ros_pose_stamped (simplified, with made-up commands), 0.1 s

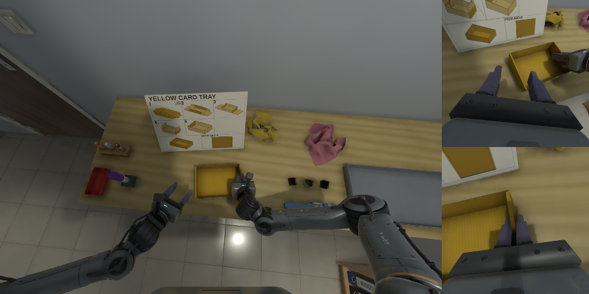R 384 -93 807, 69 2 -73, 2 -100 0, 11. L 307 153 926, 71 -35 -61, -45 -89 -1, 56. Base. Head 0 69. Camera 216 0 1629, 36 0 -93, 0 -100 0
right_pose: {position: {x: 0.3839, y: -0.0932, z: 0.8066}, orientation: {x: -0.929, y: -0.008, z: -0.370, w: 0.005}}
right_gripper: {position: 0.0112}
left_pose: {position: {x: 0.3073, y: 0.1531, z: 0.9262}, orientation: {x: 0.872, y: -0.208, z: 0.432, w: 0.100}}
left_gripper: {position: 0.0563}
base: {forward: 0.0000, left: 0.0000, turn_left: 0.000}
head: {pan: -0.001, tilt: 1.200}

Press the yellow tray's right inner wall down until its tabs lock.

right_pose: {position: {x: 0.3857, y: -0.0942, z: 0.8034}, orientation: {x: -0.924, y: -0.010, z: -0.382, w: 0.001}}
right_gripper: {position: 0.0512}
left_pose: {position: {x: 0.3069, y: 0.1530, z: 0.9260}, orientation: {x: 0.872, y: -0.208, z: 0.432, w: 0.100}}
base: {forward: 0.0000, left: 0.0001, turn_left: 0.000}
